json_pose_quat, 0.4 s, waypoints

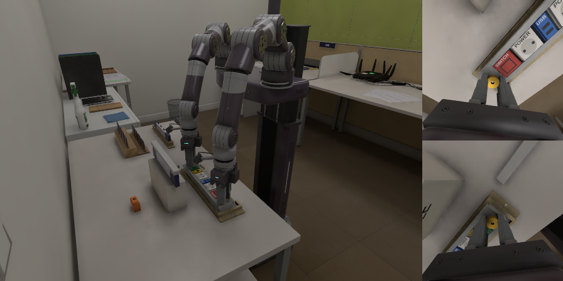R 427 135 60, 1 0 -100, -63 -78 -1, 24. L 426 396 60, 1 0 -100, -85 -52 -1, 23. Base. Camera 774 973 606, -42 -79 -45, -88 47 -2
{"right": {"position": [0.427, 0.135, 0.060], "rotation": [0.004, -0.943, 0.334, -0.004], "gripper": 0.024}, "left": {"position": [0.426, 0.396, 0.060], "rotation": [0.002, -0.872, 0.489, -0.003], "gripper": 0.023}, "base": [0.000, 0.000, 0.000]}

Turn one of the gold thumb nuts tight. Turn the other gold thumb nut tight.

{"right": {"position": [0.426, 0.135, 0.060], "rotation": [0.006, -0.702, 0.712, 0.000], "gripper": 0.000}, "left": {"position": [0.424, 0.397, 0.059], "rotation": [0.003, -0.577, 0.817, 0.001], "gripper": 0.000}}
